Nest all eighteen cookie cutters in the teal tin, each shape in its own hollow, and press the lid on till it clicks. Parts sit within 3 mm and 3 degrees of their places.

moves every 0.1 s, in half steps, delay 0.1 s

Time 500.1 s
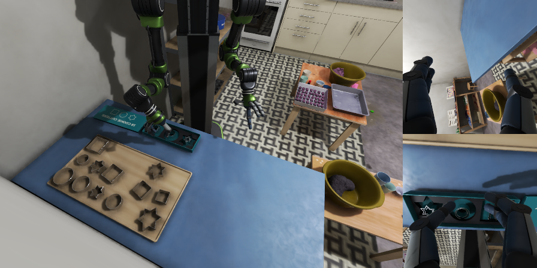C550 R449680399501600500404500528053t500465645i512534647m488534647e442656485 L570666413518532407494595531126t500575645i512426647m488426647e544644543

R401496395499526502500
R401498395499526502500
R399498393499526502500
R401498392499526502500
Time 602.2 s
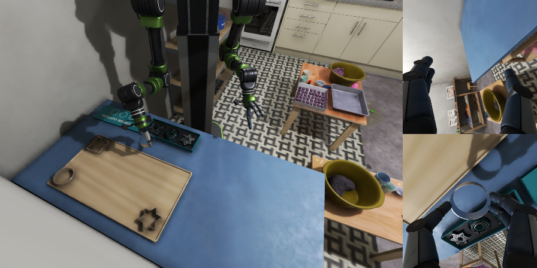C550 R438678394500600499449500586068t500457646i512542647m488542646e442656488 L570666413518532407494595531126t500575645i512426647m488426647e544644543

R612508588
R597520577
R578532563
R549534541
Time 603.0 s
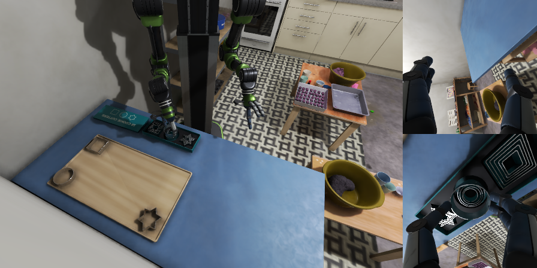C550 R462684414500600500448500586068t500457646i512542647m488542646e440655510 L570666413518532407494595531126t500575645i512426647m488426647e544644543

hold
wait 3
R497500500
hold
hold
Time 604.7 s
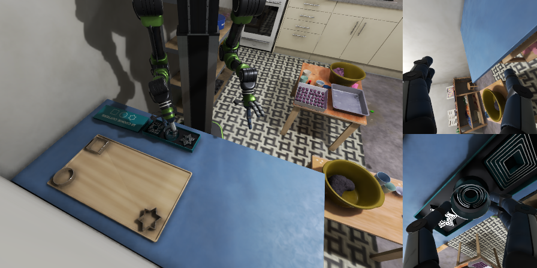C550 R462685414500600500448500585068t500457646i512542647m488542646e440655510 L570666413518532407494595531126t500575645i512426647m488426647e544644543

R499530504
R500532503
R502532501
R500524500
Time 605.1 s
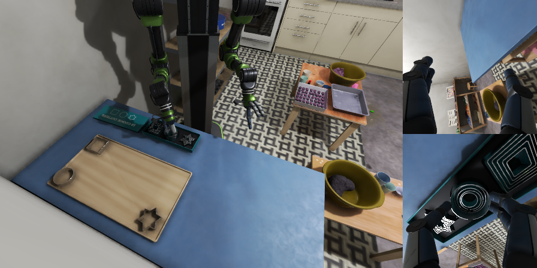C550 R462690414500600499448500585068t500457646i512542647m488542646e440654512 L570666413518532407494595531126t500575645i512426647m488426647e544644543

R500516500
hold
hold
hold
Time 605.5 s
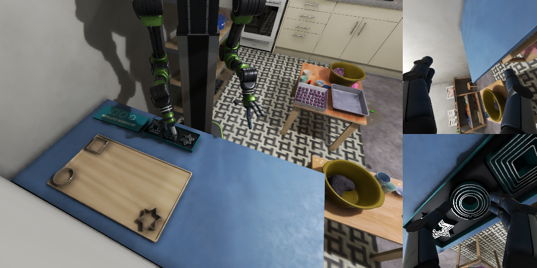C550 R462693414500600499448500585068t500457646i512542647m488542646e440654513 L570666413518532407494595531126t500575645i512426647m488426647e544644543

hold
Rt500504500i500497500m500497500
Rt500501500i500500501m500500501
Rt500498500i500502500m500502500
Rt500497500i500503500m500503500
Rt500496500i500504500m500503500
Rt500492500i500507500m500507500
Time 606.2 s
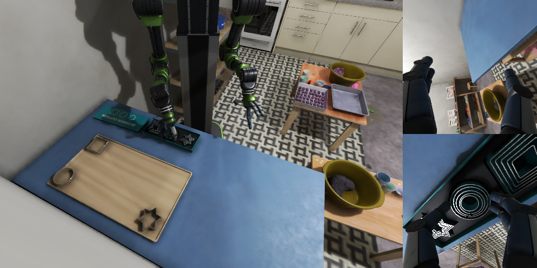C550 R462693414500600499448500585072t500455646i512544647m488544647e440654513 L570666413518532407494595531126t500575645i512426647m488426647e544644543

Rt500491500i500508500m500508500
hold
hold
hold
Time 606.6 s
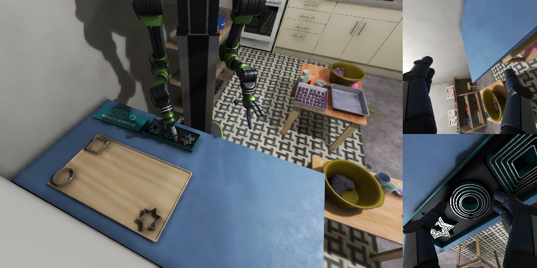C550 R462693414500600499448500585088t500447646i512552647m488551647e440654513 L570666413518532407494595531126t500575645i512426647m488426647e544644543

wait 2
R499490502
R499476502
R487452499500504500500
R467430495500514500500
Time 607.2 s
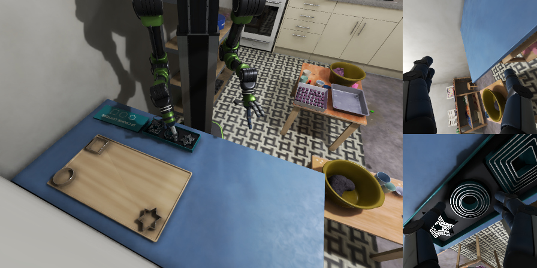C550 R462692414500600499448500585090t500446646i512553647m488553647e440654513 L570666413518532407494595531126t500575645i512426647m488426647e544644543

R435426489500524500500
R402442481500532500500
R377468477501538498500
R364486473500540500500
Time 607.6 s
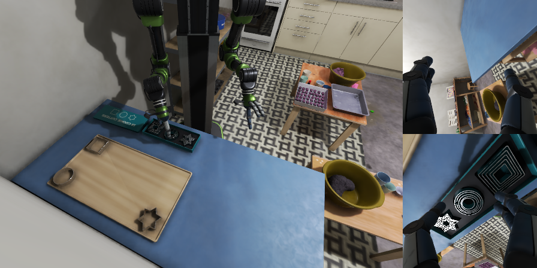C550 R454681413500600499457501591090t500446646i512553647m488553647e442655510 L570666413518532407494595531126t500575645i512426647m488426647e544644543

R358496474500542500500
R358498474502542501500
R357500475502542501500
R356500473500540503500
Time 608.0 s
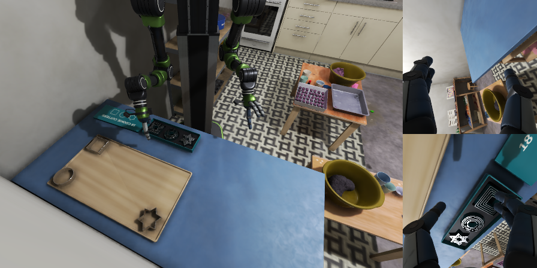C550 R431679408501600499479501598090t500446646i512553647m488553647e445656503 L570666413518532407494595531126t500575645i512426647m488426647e544644543

R355500474500540503500
R356500473500542503500
R356500473502542501500
R358500474502542501500
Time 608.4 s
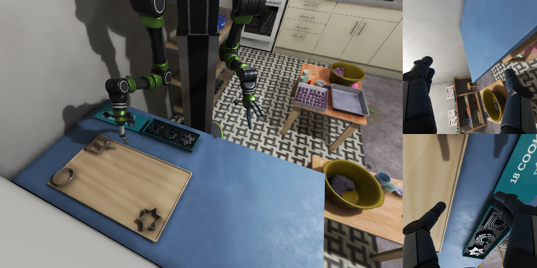C550 R408679403501600500502500600090t500446646i512553647m488553647e442656492 L570666413518532407494595531126t500575645i512426647m488426647e544644543

R358502474500542503500
R358504474499542502500
R369514476499536502500
R390528480499526502500
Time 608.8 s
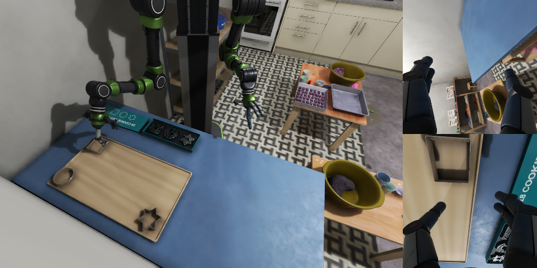C550 R385680398501600500526500597090t500446646i512553647m488553647e434655481 L570666413518532407494595531126t500575645i512426647m488426647e544644543

R421534487500516503500
R456532493
R481520497
R496510502
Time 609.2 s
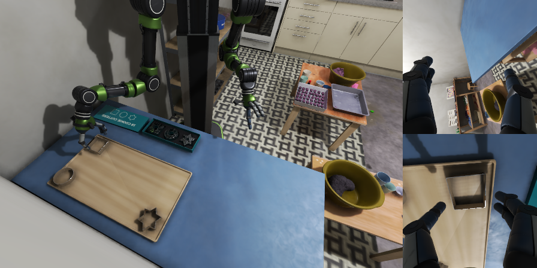C550 R370685394501600500537500593090t500446646i512553647m488553647e428653475 L569666413518532407494595531126t500575645i512426647m488426647e544644543

hold
hold
hold
hold
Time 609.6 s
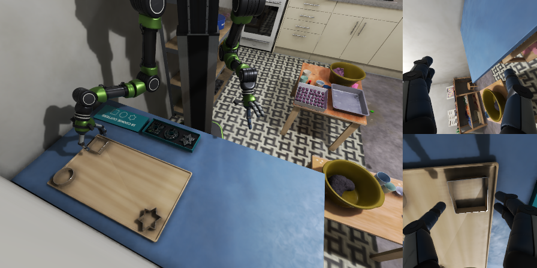C550 R369686394500600500538500593090t500446646i512553647m488553647e428653475 L570666413518532407494595531126t500575645i512426647m488426647e544644543

hold
hold
R503498503
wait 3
R500508500500498500500
R497518500
R497530500500496500500
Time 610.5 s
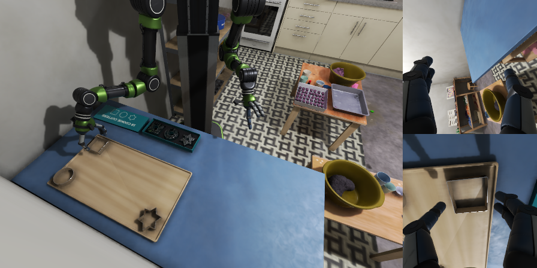C550 R370686394500600500537500593090t500446646i512553647m488553647e428653475 L570666413518532407494595531126t500575645i512426647m488426647e544644543

R499534502500498500500
R502530501
R502520501
hold
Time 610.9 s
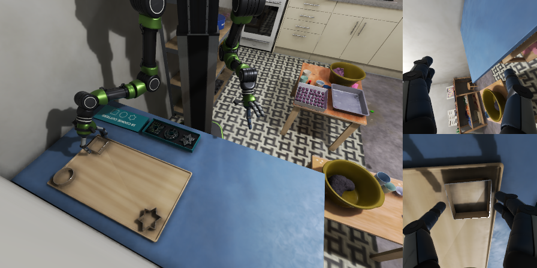C550 R369692394500600500536500593090t500446646i512553647m488553647e428653476 L570666413518532407494595531126t500575645i512426647m488426647e544644543

hold
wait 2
Rt500504500i500496500m500495500
hold
Rt500504500
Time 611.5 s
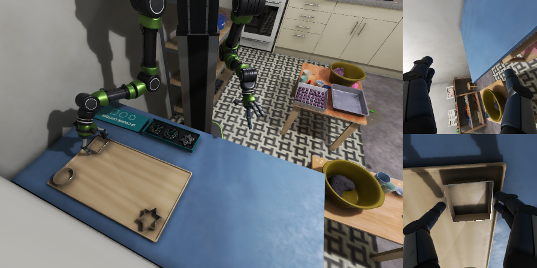C550 R369693394500600500536500593089t500446646i512552647m488552647e429653476 L570666413518532407494595531126t500575645i512426647m488426647e544644543

Rt500504500i500496500m500495500
Rt500504500i500496500m500495500
Rt500504500i500496500m500495500
Rt500499500i500496500m500501500
Rt500499500i500496500m500501500
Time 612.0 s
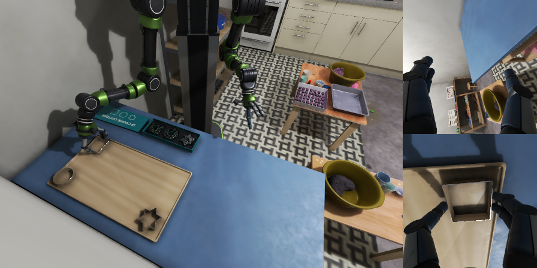C550 R369693394500600500536500593078t500451646i512546647m488546647e429653476 L570666413518532407494595531126t500575645i512426647m488426647e544644543

Rt500502500i500499500m500498500
Rt500507500i500498500m500495500
Rt500509500i500497500m500494500
Ri500496500
Ri500495500m500494500
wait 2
R502482501
R503464503500498500500
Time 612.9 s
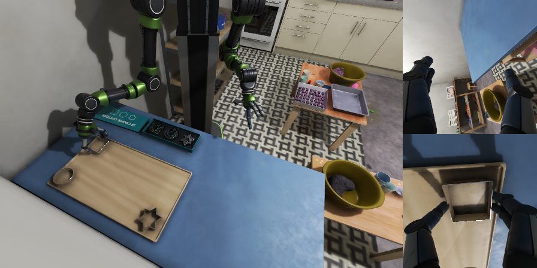C550 R369693394500600500536500593076t500452646i512546647m488546647e429653476 L570666413518532407494595531126t500575645i512426647m488426647e544644543

R509440505500492500500
R520428510500482500500
R538432517500470500500
R554446523500460500500
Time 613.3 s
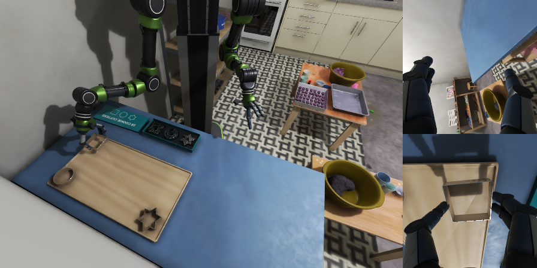C550 R371684395500600500531500595076t500452646i512546647m488546647e428653475 L570666413518532407494595531126t500575645i512426647m488426647e544644543

R568466528500454500500
R576480532500450500500
R580490533500450500500
R579494535500450500500
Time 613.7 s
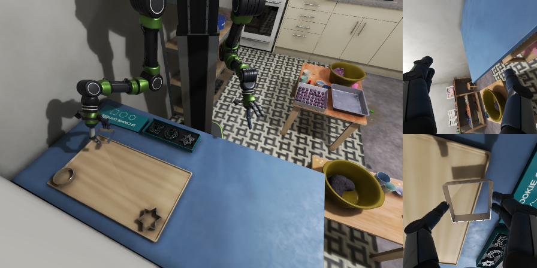C550 R381678399499600500505500600076t500452646i512546647m488546647e431654479 L570666413518532407494595531126t500575645i512426647m488426647e544644543

R579498532498450499500
R580498533500450497500
R580500533500450497500
R579498535501450498500
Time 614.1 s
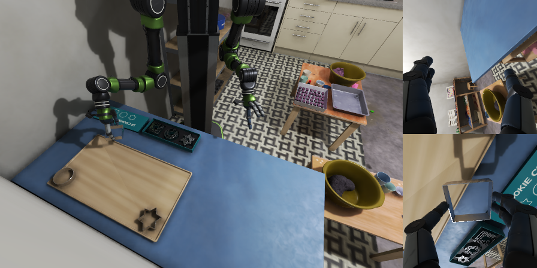C550 R394678405500600500477500597076t500452646i512546647m488546647e437656485 L570666413518532407494595531126t500575645i512426647m488426647e544644543

R577500533500450500500
R579498532500450500500
R579498532500450500500
R580498533501450498500
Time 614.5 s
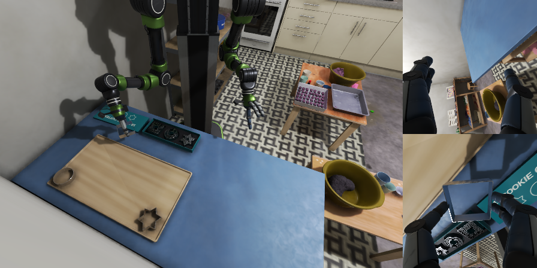C550 R407678410499600499451500587076t500452646i512546647m488545647e441656491 L570666413518532407494595531126t500575645i512426647m488426647e544644543

R577498533501452498500
R577500533500452497500
R579500532500450497500
R580500533500450497500
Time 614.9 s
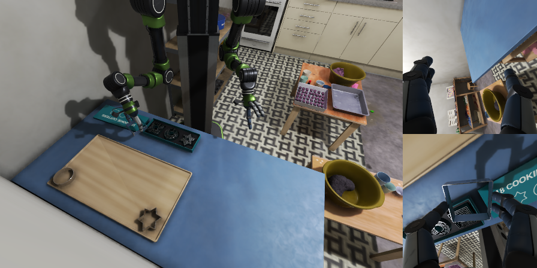C550 R420678416500600500429500570076t500452646i512546647m488545647e445656497 L570666413518532407494595531126t500575645i512426647m488426647e544644543

R580504533501450498500
R577508533500452500500
R571522531500462500500
R563532526500474500500
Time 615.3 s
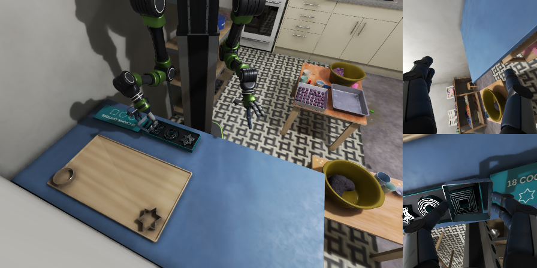C550 R432679421500600500412500547076t500452646i512546647m488545647e447656503 L570666413518532407494595531126t500575645i512426647m488426647e544644543

R542534518
R523526510
hold
R504506501500500497500
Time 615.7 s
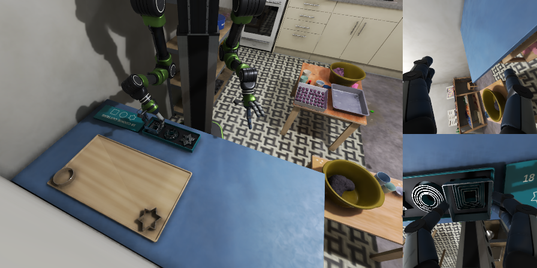C550 R439684424500600500408500540076t500452646i512546647m488545647e448655509 L570666413518532407494595531126t500575645i512426647m488426647e544644543

hold
R500500500
hold
hold
hold
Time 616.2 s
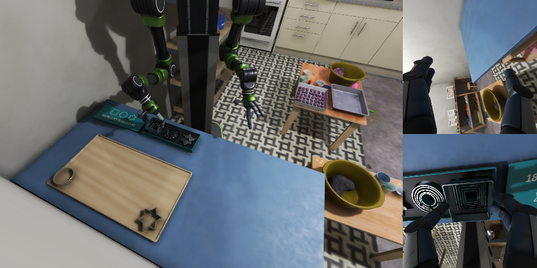C550 R439684424501600500408501540076t500452646i512546647m488545647e448655509 L570666413518532407494595531126t500575645i512426647m488426647e544644543

hold
R499500502
hold
hold
R500500500
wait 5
R502504501504500511500
R504510501507498519500
R504516501510498522500
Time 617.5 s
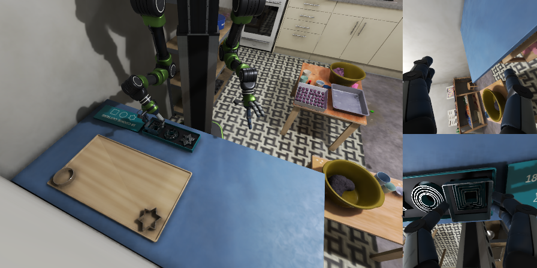C550 R439685424500600500408500540076t500452646i512546647m488545647e448655509 L570666413518532407494595531126t500575645i512426647m488426647e544644543

R504520501510498519500
R502518501
R502514501
hold
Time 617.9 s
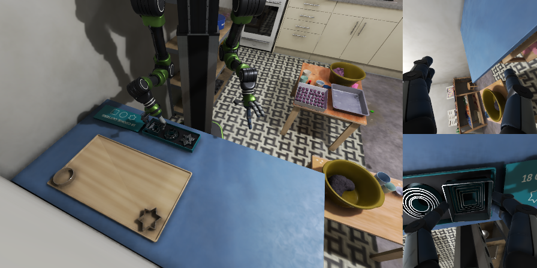C550 R440688424488599505409487539076t500452646i512546647m488545647e446655509 L570666413518532407494595531126t500575645i512426647m488426647e544644543

hold
hold
hold
R500506500
R500512500
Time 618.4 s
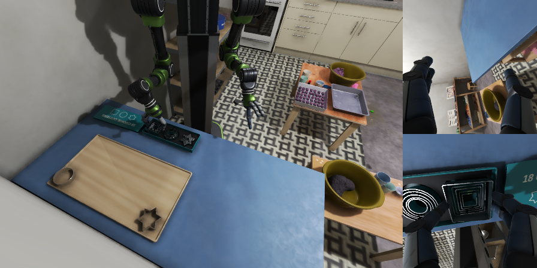C550 R439689424488599505409487539076t500452646i512546647m488545647e446655509 L570666413518532407494595531126t500575645i512426647m488426647e544644543

R499514502
R500512503
hold
hold
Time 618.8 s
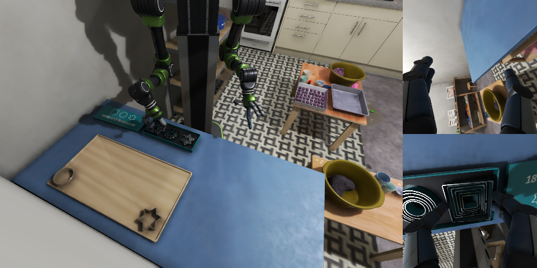C550 R439691424488599505409487539076t500452646i512546647m488545647e446655510 L570666413518532407494595531126t500575645i512426647m488426647e544644543

R500500500
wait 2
Rt500503500i500497500m500497500
Rt500501500i500500501m500500501
Rt500498500i500502500m500502500
Rt500498500i500502500m500502500
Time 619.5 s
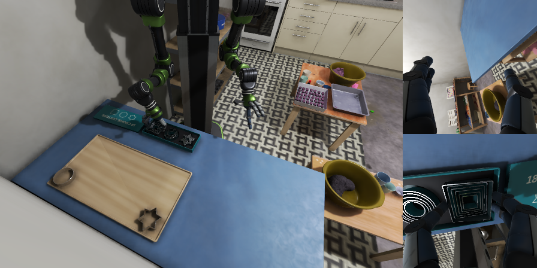C550 R439691424488599505409487539078t500452646i512547647m488547647e446655510 L570666413518532407494595531126t500575645i512426647m488426647e544644543

Rt500498500
hold
Ri500502500
hold
R500494500
R499488502
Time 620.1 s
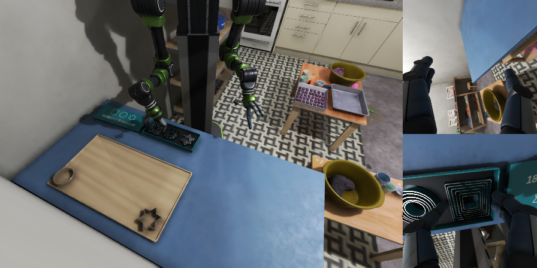C550 R439691424488599505409487539080t500450646i512547647m488547647e446655510 L570666413518532407494595531126t500575645i512426647m488426647e544644543

R499478502i500503500
R500472503i500501500m500501500
R502472501
R500480500m500501500
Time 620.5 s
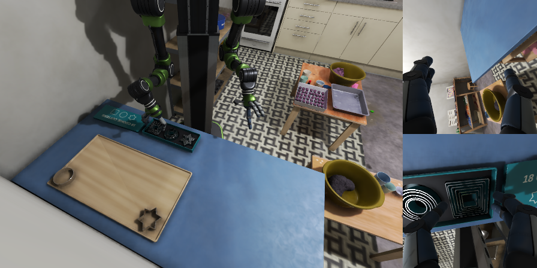C550 R439688424488599505409487539082t500450646i512549647m488548647e446655509 L570666413518532407494595531126t500575645i512426647m488426647e544644543

R500488500
hold
hold
hold
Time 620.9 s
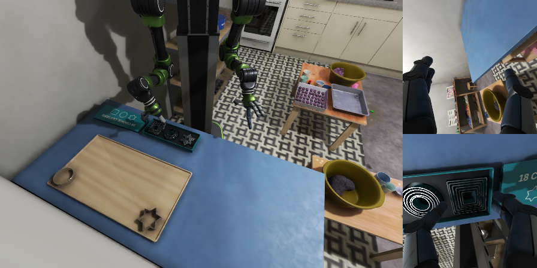C550 R439686424488599505409487539082t500450646i512549647m488548647e446655508 L570666413518532407494595531126t500575645i512426647m488426647e544644543

R496486499500502500500t500495500i500505500m500506500
R487474491498504499500
R461464471498512499500
R436466452500520497500t500498500
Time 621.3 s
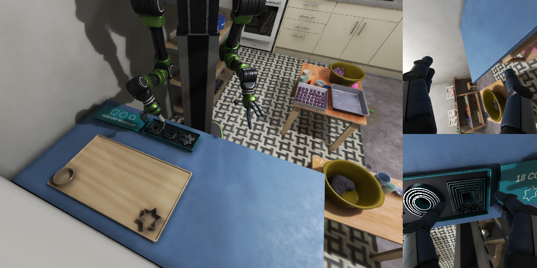C550 R438683423488599505409487540090t500446646i512553647m488553647e446655507 L570666413518532407494595531126t500575645i512426647m488426647e544644543

R411474432498528496500
R397486423498532496500
R391494418497534497500
R388496418497536497500
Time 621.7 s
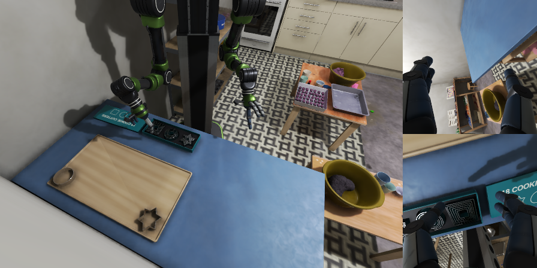C550 R425680412492599506416490553092t500445646i512554647m488554647e443656494 L570666413518532407494595531126t500575645i512426647m488426647e544644543

R390498417497536497500
R388498418496536499500
R390498417496534499500
R390498417496534499500
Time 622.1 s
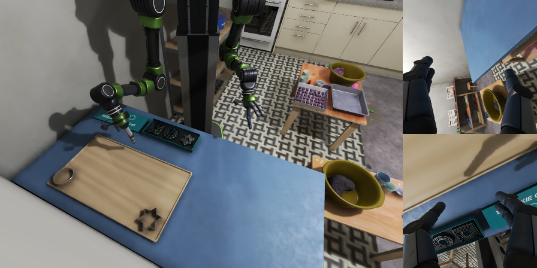C550 R407680398495600506428492569092t500445646i512554647m488554647e435655479 L570666413518532407494595531126t500575645i512426647m488426647e544644543

R390498417496534499500
R390498417496534499500
R391498418494534500500
R391498418494536500500
